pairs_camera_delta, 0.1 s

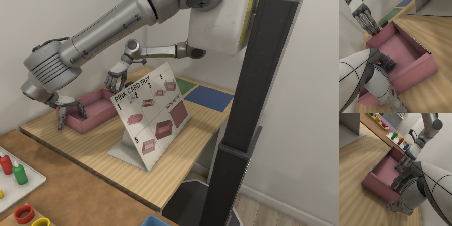R -274 -123 1177, -20 85 48, -54 31 -78, 33, tips 15 26 134, 25 75 135, 7 76 135, -11 76 131. L -439 36 1020, -7 83 56, -55 43 -71, 104, tips 9 10 133, 25 -112 135, 6 -113 135, -11 -113 132. Base. Camera 630, 7 -84 -54

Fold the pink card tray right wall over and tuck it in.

R: position x=+1 y=+7 z=+7 rotation rx=+1.0 ry=+0.3 rz=-0.5 grip=+1 thumb thumb_x=+0 thumb_y=+0 thumb_z=+0 index index_x=+0 index_y=+2 index_z=+2 middle middle_x=+0 middle_y=+0 middle_z=+0 ring ring_x=+0 ring_y=+0 ring_z=+0 | L: position x=+0 y=+5 z=+4 rotation rx=-1.4 ry=-0.2 rz=+0.4 grip=-1 thumb thumb_x=+0 thumb_y=+0 thumb_z=+0 index index_x=+0 index_y=+0 index_z=+0 middle middle_x=+1 middle_y=-5 middle_z=+0 ring ring_x=+0 ring_y=+0 ring_z=+0 | base forward=+0 left=+0 turn_left=+0.0
